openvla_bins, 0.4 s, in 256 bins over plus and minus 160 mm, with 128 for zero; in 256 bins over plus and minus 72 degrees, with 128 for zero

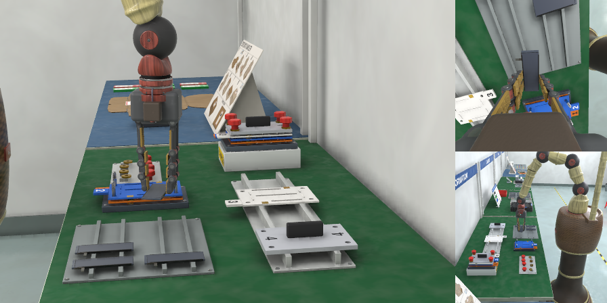R -136 57 1485, 0 97 24, -99 -3 11, 37. Base. Camera 1277, -2 -97 -22

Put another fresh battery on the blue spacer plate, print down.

107 115 190 129 60 112 57 128 128 128
